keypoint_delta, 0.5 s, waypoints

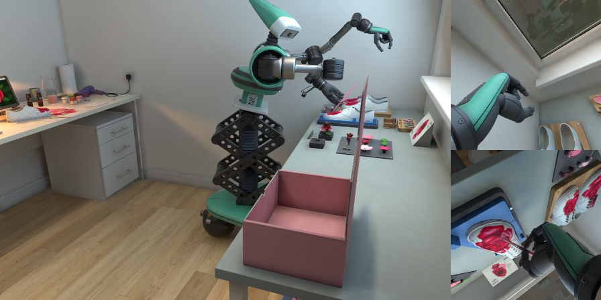R 613 427 1915, 46 26 -85, 59 62 51, 0, tips 18 35 106, 19 53 108, 7 44 66, -10 41 59, -21 41 53. L 859 154 2028, 35 94 -3, -93 35 11, 13, tips 15 -27 124, 15 -67 125, 6 -43 74, -10 -40 66, -21 -39 60. Base. Camera 519, -1 34 94, 100 2 0

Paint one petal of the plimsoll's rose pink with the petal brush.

R510520510496476495494480491t500502499i500497498m500500500r500500500l500500501 L500500500496501501504498500t500500500i500500500m500500499r500500500l499500500 B500500500
